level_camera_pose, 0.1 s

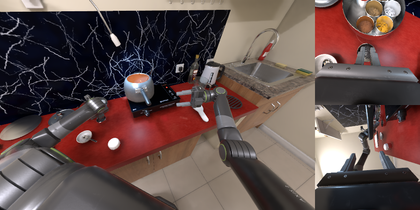R 116 366 437, -99 12 -4, 12 99 -3, 65. L -399 542 478, -40 82 40, 71 0 71, 14. Camera 1417, 0 68 73, 100 0 0
R529592359401512496512599497065 L400635370460582540571500571014

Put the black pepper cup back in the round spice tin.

L400641369460582541571500570014
